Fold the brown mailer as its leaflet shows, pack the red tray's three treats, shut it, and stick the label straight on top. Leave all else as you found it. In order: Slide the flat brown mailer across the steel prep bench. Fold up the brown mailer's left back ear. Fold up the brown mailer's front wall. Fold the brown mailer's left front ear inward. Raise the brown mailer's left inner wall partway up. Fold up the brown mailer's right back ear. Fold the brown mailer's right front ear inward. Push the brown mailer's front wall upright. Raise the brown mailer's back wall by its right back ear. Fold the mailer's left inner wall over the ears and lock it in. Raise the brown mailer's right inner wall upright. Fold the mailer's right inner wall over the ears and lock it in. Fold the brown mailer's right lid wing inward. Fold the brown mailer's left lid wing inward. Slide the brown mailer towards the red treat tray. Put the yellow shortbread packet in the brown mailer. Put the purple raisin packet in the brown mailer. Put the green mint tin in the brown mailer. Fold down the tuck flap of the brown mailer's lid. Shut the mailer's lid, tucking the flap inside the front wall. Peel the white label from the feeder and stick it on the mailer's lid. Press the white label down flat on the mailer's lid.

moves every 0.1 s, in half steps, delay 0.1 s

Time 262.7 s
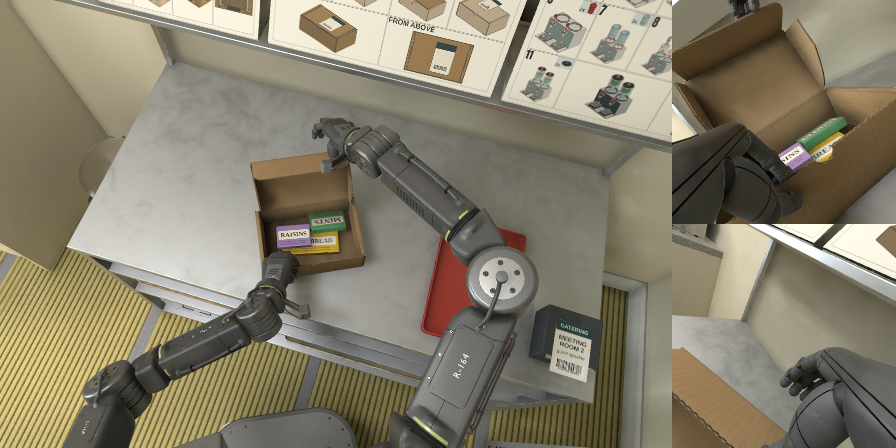C567 R495713381471596503469488594062t513502605i518576605m503576606r489577602l477578591e558664298 L480761335525592531503531405000t513470604i518458605m504459603r489462602l477459591e402739265

R504522456484500494500 L501498494531500506500l500499500
R505524458484500494500 L501500494531500506500
R505526461485500496500t499500499 L501500494531500506500
R506530462485500496500t499502500i500499500m500499500r500499500l500499500 L499500496531500506500
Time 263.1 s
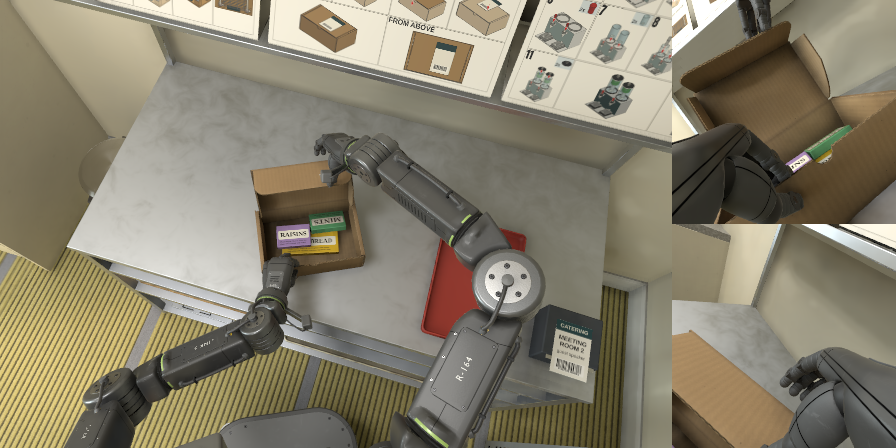C567 R496717374475597494468498595062t513502605i518576605m503576606r489577602l477578591e560662296 L480761335522586545502546411000t513471605i518457606m504459603r489462602l477459591e401742262

R505534465t500504500i500497500 L499502496528500505500t498491497i500507498m500501499l500499501
R504536471t500501500i500499500l500498501 L499502496528500505500
R503528479 L499502496519500504500
Rt499501500
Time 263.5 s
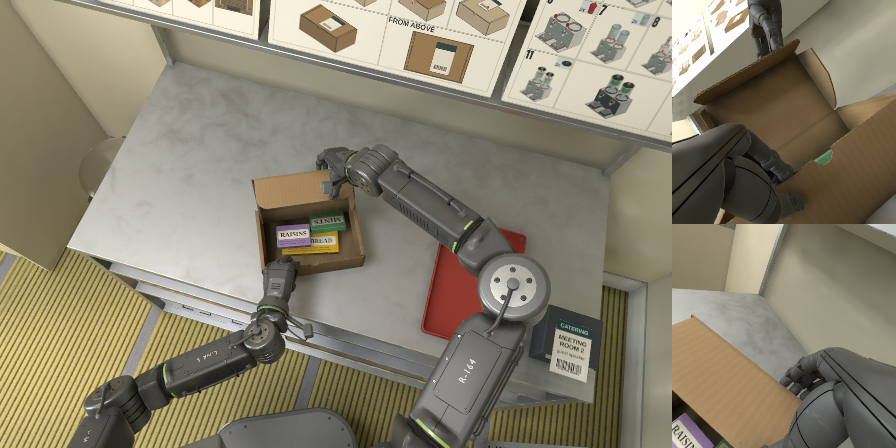C567 R497722368476596489469503595061t513502604i518576605m503575606r489576602l477577591e562663295 L480761335520579558501559419003t513472605i519454607m504459603r490463602l477457592e401744259

Rt499502500l500501500 L499502498506502501500i498509497m500501500l500501500
hold
Ri500498500
Rt498502500 L498502501l500501499
